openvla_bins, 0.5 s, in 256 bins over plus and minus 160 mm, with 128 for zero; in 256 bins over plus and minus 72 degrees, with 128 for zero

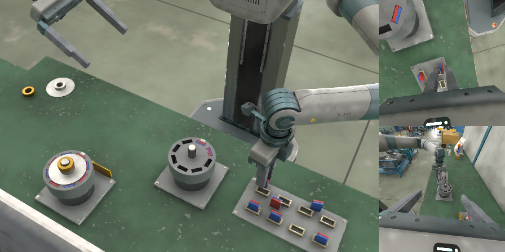R -202 -193 986, 74 66 10, -53 67 -51, 128. L 192 134 1070, 0 66 75, 63 -58 51, 21. Camera 936, 0 -66 -75

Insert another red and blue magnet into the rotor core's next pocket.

128 128 128 128 128 128 255 128 128 128 128 128 128 0
